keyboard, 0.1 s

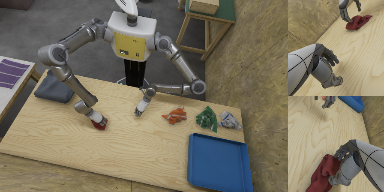R -276 1073 287, -18 98 8, 86 20 -47, 60, tips 12 13 134, 24 89 135, 6 89 135, -11 89 131. L 44 1071 363, 0 100 0, 55 0 83, 43, tips 14 -21 134, 25 -80 135, 6 -81 135, -11 -81 131. Base. Camera 1150, 7 90 42, 100 -8 0

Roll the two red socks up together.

R> d8 s4 i1 q1 j2
